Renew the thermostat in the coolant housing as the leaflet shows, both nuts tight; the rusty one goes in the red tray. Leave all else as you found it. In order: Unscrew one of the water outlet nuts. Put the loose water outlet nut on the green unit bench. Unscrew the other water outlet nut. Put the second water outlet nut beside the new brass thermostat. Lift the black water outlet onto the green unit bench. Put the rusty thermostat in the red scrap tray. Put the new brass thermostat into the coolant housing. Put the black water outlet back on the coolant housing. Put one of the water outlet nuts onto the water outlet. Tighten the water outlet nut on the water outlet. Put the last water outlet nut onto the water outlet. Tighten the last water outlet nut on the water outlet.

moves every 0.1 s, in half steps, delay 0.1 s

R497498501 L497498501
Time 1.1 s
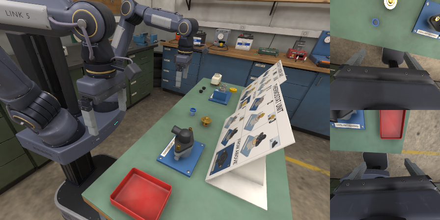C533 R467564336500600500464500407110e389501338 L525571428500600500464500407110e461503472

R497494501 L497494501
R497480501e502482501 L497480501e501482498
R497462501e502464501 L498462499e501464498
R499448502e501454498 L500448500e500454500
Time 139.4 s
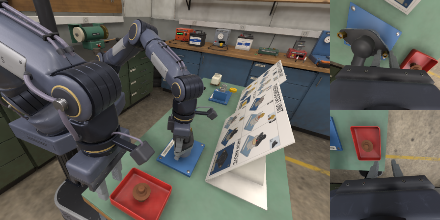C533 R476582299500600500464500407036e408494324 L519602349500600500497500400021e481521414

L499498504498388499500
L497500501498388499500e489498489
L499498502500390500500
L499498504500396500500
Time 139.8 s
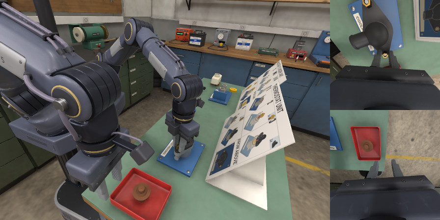C533 R476582299500600500464500407036e408494324 L518602349500600500570500428021e477519412

L499498504500432500500
L499498504500474500500
L499498502
L499498502500500500479
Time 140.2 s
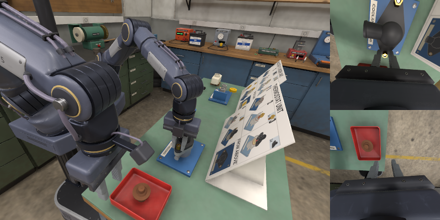C533 R476582299500600500464500407036e408494324 L518602349500600500593500462021e475519410

hold
hold
hold
hold
hold
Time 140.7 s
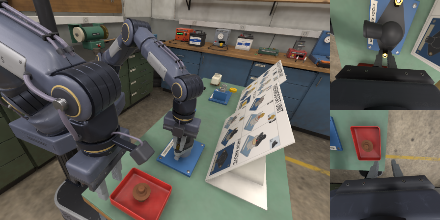C533 R476582299500600500464500407036e408494324 L518602349499600500593501462012e475519410

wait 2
L499500502500546500500
L499500502500590500500
L499500502498610499500
L499500502498610499500
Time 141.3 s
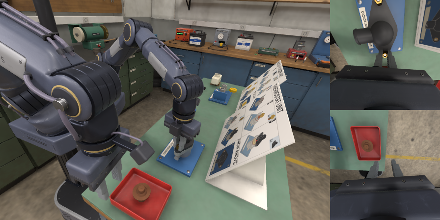C533 R476582299500600500464500407036e408494324 L518602349500600500569500428012e477519411

L499500504500610500500
L499500504500612500500
L499500504500612500500
L499500504500612500500
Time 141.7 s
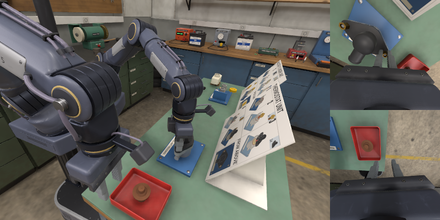C533 R476582299500600500464500407036e408494324 L519602349500600500507500400012e480520414

L499500504500610500500
L499500504500612500500
L499500504500612500500
L499500504500614500500e523516513
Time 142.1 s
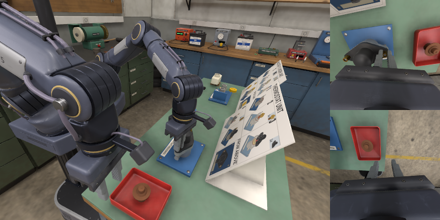C533 R476582299500600500464500407036e408494324 L518602349500600500426500433012e483522416

L499500504500612500500
L500500506500612500500
L500500506500610500500
L500500504500610500500
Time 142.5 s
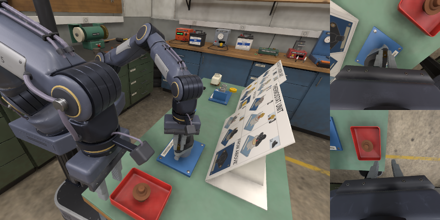C533 R476582299500600500464500407036e408494324 L518602349500600500400500508012e487524419

L500500504500610500500
L500500504500612500500
L500500504500614500500
L500500504500612500500
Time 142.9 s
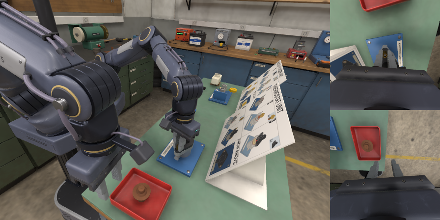C533 R476582299500600500464500407036e408494324 L518602349499600500436500577012e490526420

L500500504500612500500
L500500504500612500500e514518508
L500500504500610500500
L500500504498612499500
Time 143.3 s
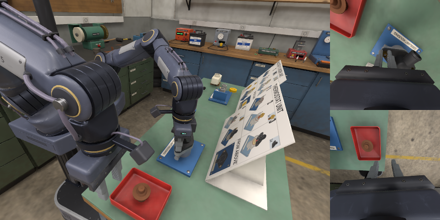C533 R476582299500600500464500407036e408494324 L518602349499600500511500599012e492529422

L501500503498612499500
L501500503500606500500
L501500503500568500500
hold
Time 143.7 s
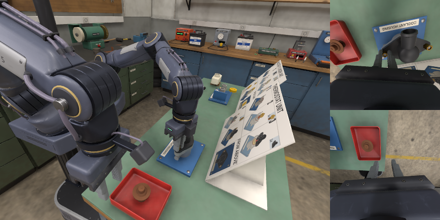C533 R476582299500600500464500407036e408494324 L518602349499600500576500565014e494532423

hold
hold
L500500504500502500510
L500500504500502500508
hold
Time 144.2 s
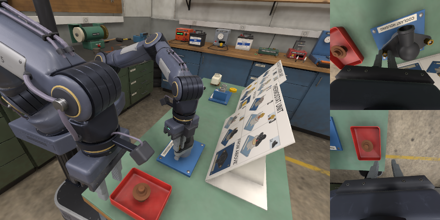C533 R476582299500600500464500407036e408494324 L518602349499600500579501561014e494532423

L497498503
L495486502
L497464501
L499444502
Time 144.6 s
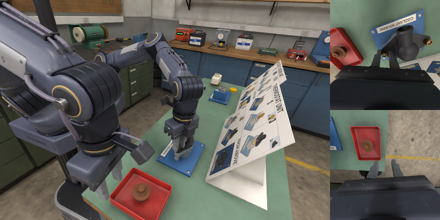C533 R476582299500600500464500407036e408494324 L518602349499600500580500560022e494532423

L499436502
L496432516501492498500e492476514
L490426541500478500500
L487426570500466500500
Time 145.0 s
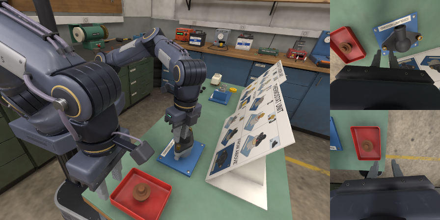C533 R476582299500600500464500407036e408494324 L518590350500600500578500562022e492527424

L483430588500462500500
L480438595500464500500
L479444602500464500500
L481452591500468500500
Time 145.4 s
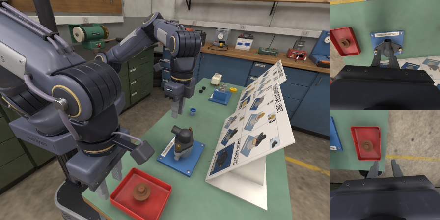C533 R476582299500600500464500407036e408494324 L515575366500600500561500580022e491514441

L484464569501476503500
L489476543501484503500
L495490519
hold
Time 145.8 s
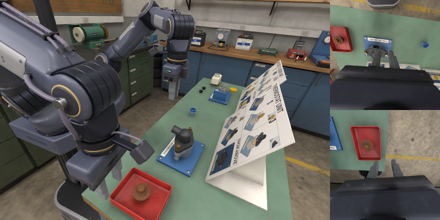C533 R476582299500600500464500407036e408494324 L512568380500600500545500589022e486505455

hold
hold
hold
hold
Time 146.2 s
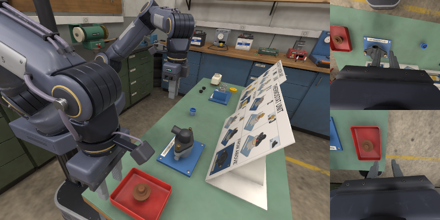C533 R476582299500600500464500407036e408494324 L512567381500600500544500590022e486505455

hold
hold
hold
hold
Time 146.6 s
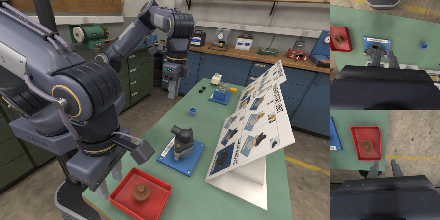C533 R476582299500600500464500407036e408494324 L512567381500600500544500590022e486505455

done
